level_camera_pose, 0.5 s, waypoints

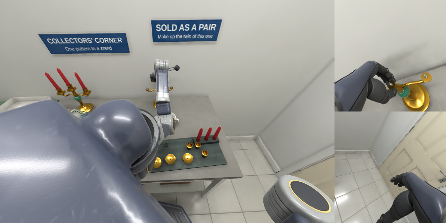R 493 471 -152, 0 100 0, 82 0 57, 96, tips 15 -12 123, 21 106 124, 4 106 125, -13 107 122, -28 104 102. L -59 487 719, -3 100 6, 32 7 -95, 9, tips 16 -33 124, 24 -59 126, 6 -54 125, -10 -43 56, -22 -42 51. Base. Head 55 46. Camera 663, 0 72 69, 100 0 0
R623618212500600500582500557096t500500500i500500500m500500500r500500500l500500500 L485622430497600506532507405009t500500500i500500500m500500500r500500500l500500500 B500500500 E500500

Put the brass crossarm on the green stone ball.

L485622430497600506532507405000t500494499i499505499m500502499r500501501l501501501
